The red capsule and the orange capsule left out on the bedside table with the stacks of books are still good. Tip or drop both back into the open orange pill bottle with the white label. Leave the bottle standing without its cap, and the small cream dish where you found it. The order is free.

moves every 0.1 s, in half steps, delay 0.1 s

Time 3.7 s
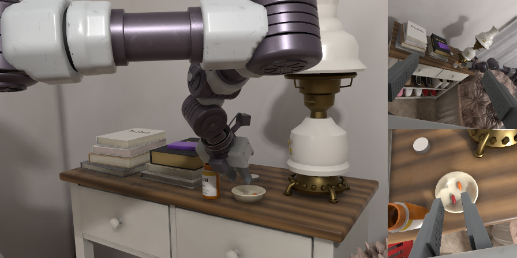C510 R527571472537576554582500443027e528492383 L350483469588522541547458422104e259508402

R516536526495500504500
R512538521495500504500
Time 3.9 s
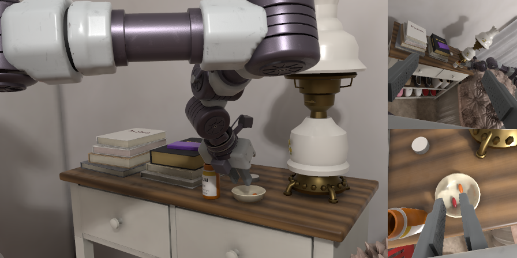C510 R529574475536577552582500443015e528493387 L350483468588522541547458422104e259508402

R507530510
R502518501
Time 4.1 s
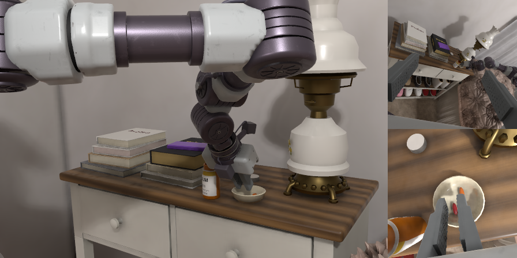C510 R530579477535579551582500443015e527494389 L350483469588522541547458422104e259508402

R499508492
R498504489
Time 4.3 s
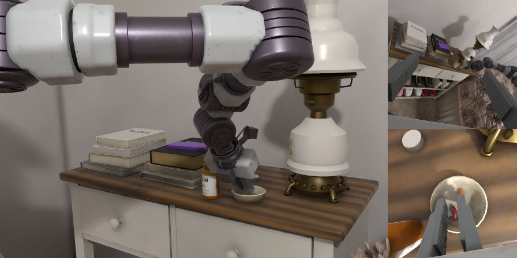C510 R530581477535579551582500443015e527494389 L350483469588522541547458422104e259508402

R500504490
R503504492
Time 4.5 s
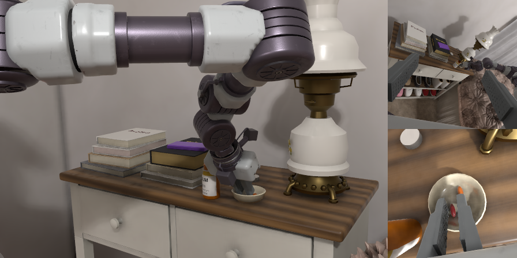C510 R530581476535579551582500443015e527494389 L350483468588522541547458422104e259508402

R503502495
R501500498
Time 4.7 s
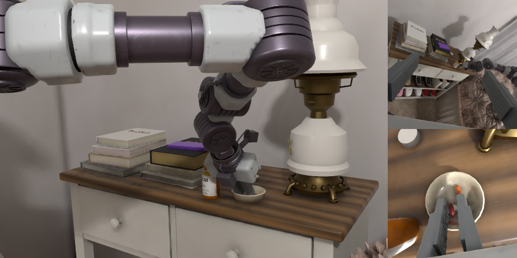C510 R531582476535579551582500443015e527494388 L350483469588522541547458422104e259508402

hold
hold
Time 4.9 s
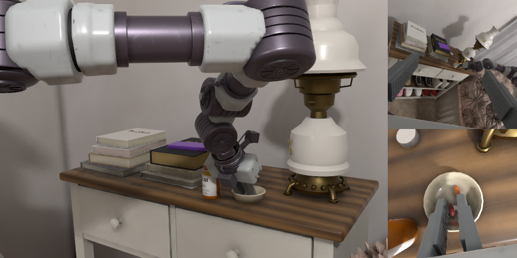C510 R531582476535579551582500443015e527494389 L350483469588522541547458422104e259508402

R498498499500500500492
hold
hold
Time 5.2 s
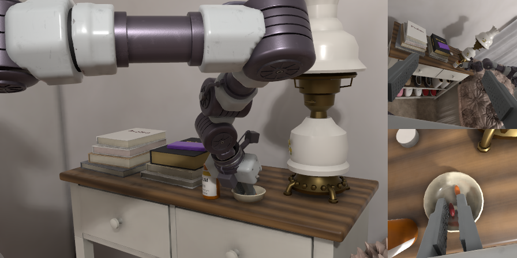C510 R531582476535579551582500443013e527494389 L350483469588522541547458422104e259508402

hold
R500498497500500500497
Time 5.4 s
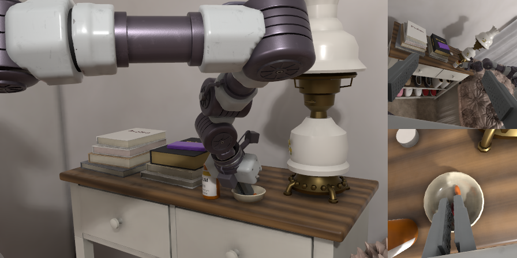C510 R531582476535579551582500443007e527494389 L350483469588522541547458422104e259508402

hold
hold
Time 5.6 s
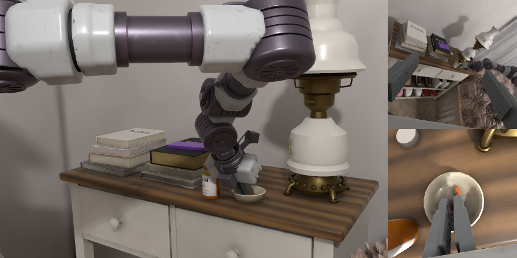C510 R531582476535579550582500443007e527494389 L350483469588522541547458422104e259508402

hold
R498476499
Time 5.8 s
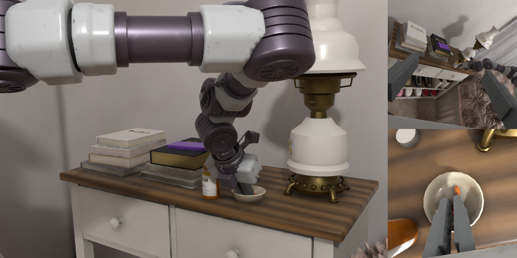C510 R531582476535579550582500443007e527494389 L350483469588522541547458422104e259508402

R494454501
R482430504
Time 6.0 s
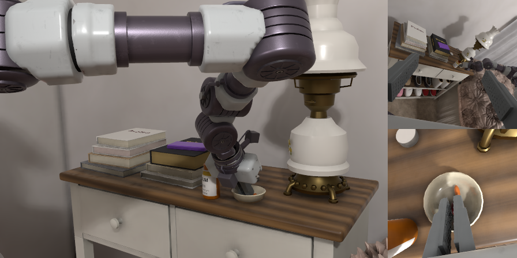C510 R531579476535579551582500443007e528493387 L350483469588522541547458422104e259508402

R469418510
R454412516
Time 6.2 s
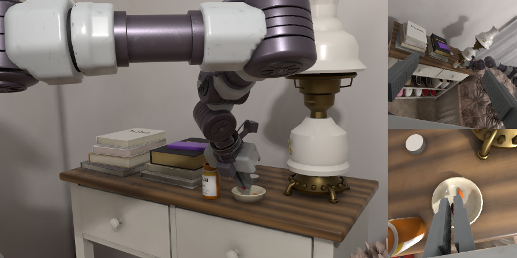C510 R529572477535579551582501443007e528493387 L350483469588522541547458422104e259508402

R440420521
R431448524
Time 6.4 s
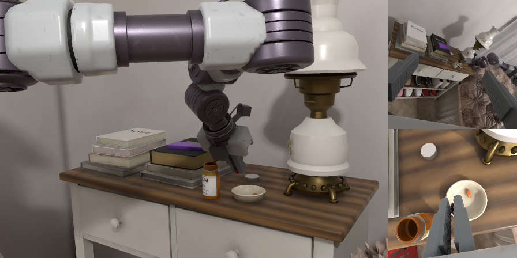C510 R524563478535579551582501443007e527493392 L350483468588522541547458422104e259508402

R430480526
R450506518
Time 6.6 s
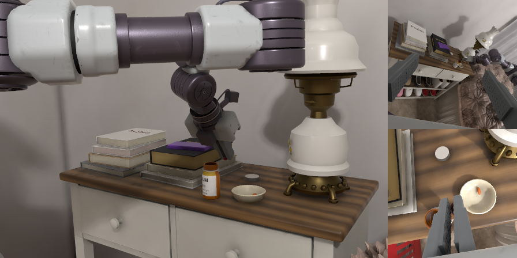C510 R516559481535579551582501443007e526493399 L350483469588522541547458422104e259508402

R471518509
R490514500
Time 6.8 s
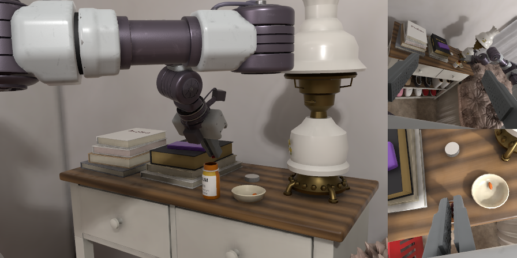C510 R512560483535579551582500443007e525494403 L350483469588522541547458422104e259508402

R497504498
hold
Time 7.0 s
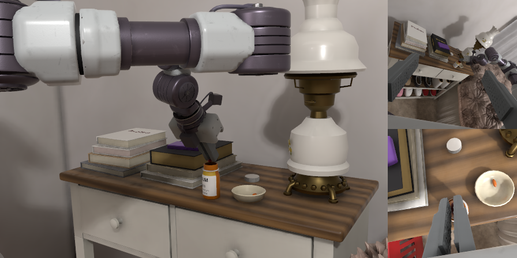C510 R511561484535579550582500443007e524494404 L350483469588522541547458422104e259508402

hold
R498498499500500500509
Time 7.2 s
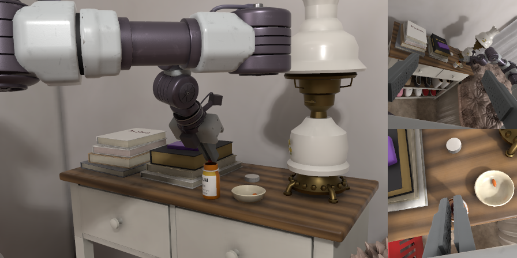C510 R511561484535579550582500443007e524494404 L350483468588522541547458422104e259508402

hold
hold
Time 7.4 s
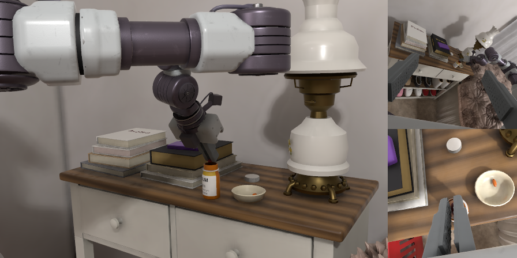C510 R511561484535579550582500443011e524494404 L350483469588522541547458422104e259508402

hold
R500496497
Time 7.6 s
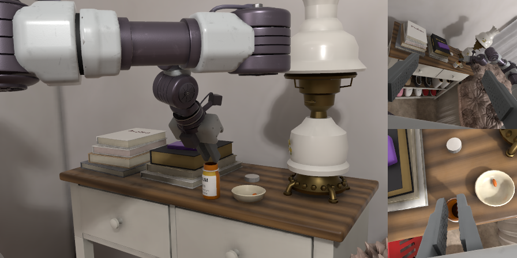C510 R511561484535579550582500443016e524494404 L350483469588522541547458422104e259508402

R508484496501500498500
R522474493502498497512
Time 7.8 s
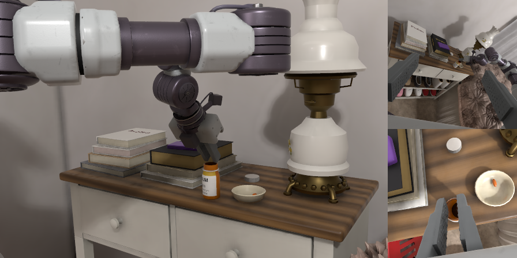C510 R511561484535579550582500443016e524494403 L350483469588522541547458422104e259508402

R543478489509492494500
R561490487519486491500e523494399
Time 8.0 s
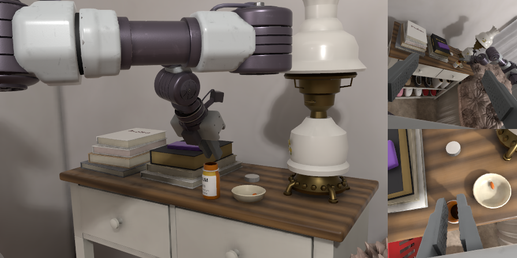C510 R513559483535578551582500443016e525494402 L350483469588522541547458422104e259508402

R573508483521486488500e517498387
R574524482520486490500
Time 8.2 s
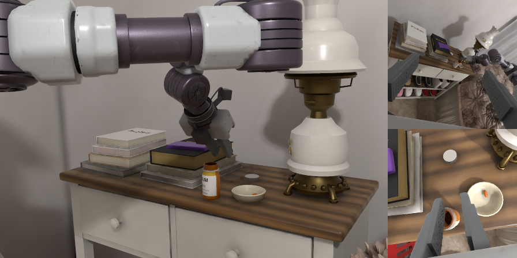C510 R519558482535574557585500447028e527493392 L350483469588522541547458422104e259508402

R562544485512492494500
R548562485505496496500
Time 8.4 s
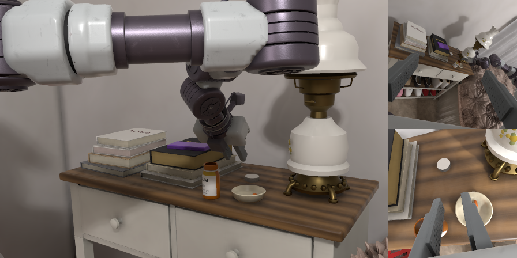C510 R529562480535568564587500451028e528492378 L350483468588522541547458422104e259508402

R529556491
R516540492
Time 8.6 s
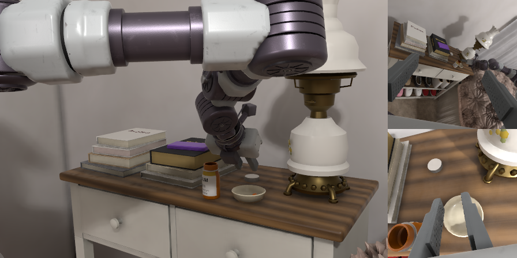C510 R533569479536567565588500452028e528492378 L350483469588522541547458422104e259508402

R507520493
hold
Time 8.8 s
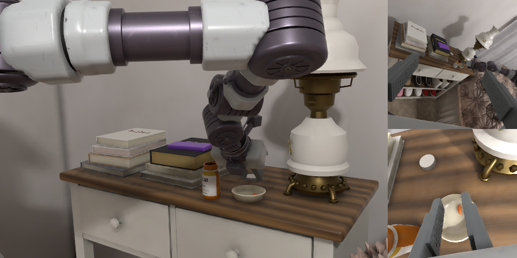C510 R535572479535567565588500452028e528493378 L350483469588522541547458422104e259508402

hold
hold
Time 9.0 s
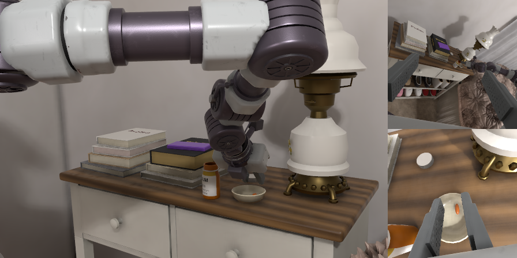C510 R535573478535567565588500452028e528492378 L350483469588522541547458422104e259508402

hold
hold
R498506499500508500488
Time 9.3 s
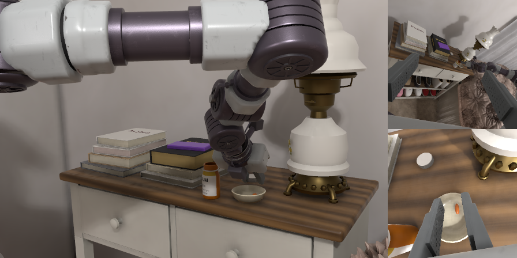C510 R535573478535567565588500452028e528492378 L350483469588522541547458422104e259508402

R500516500500516500500
R500526500500516500500
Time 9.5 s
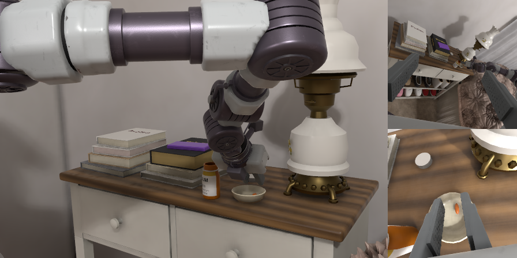C510 R535574478538567564586500449023e528493379 L350483468588522541547458422104e259508402

R501528498500510500500
R500524497501506498500
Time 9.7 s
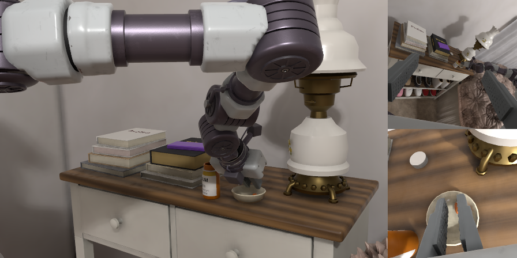C510 R535578479541567561583500444016e528494384 L350483469588522541547458422104e259508402

R498514499
R498508503500500500500
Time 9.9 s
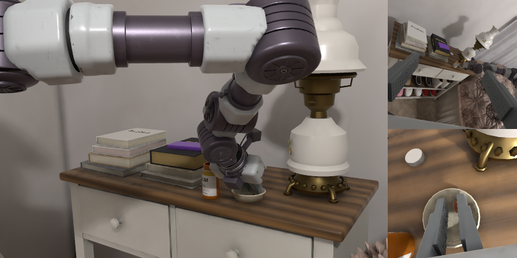C510 R535580479542567561582500443016e528494385 L350483469588522541547458422104e259508402

R497502508
R495502507
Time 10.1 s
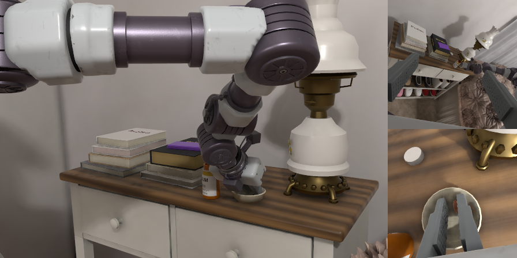C510 R535580480542567561582500443016e528494387 L350483469588522541547458422104e259508402

R492504504
R494504501
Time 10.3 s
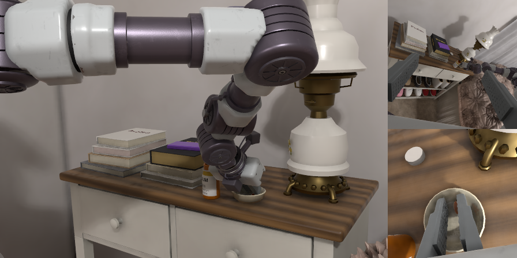C510 R535581480542567561582500443016e528495387 L350483469588522541547458422104e259508402

R497500500
R500498500
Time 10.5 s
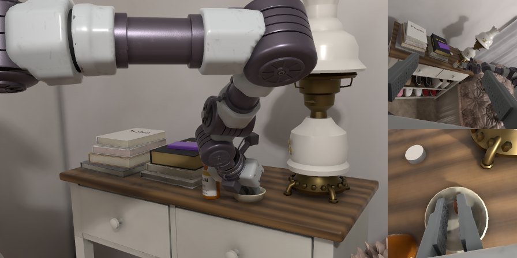C510 R534581481542567561582500443016e528495388 L350483469588522541547458422104e259508402

R501498498500500500491
hold
hold
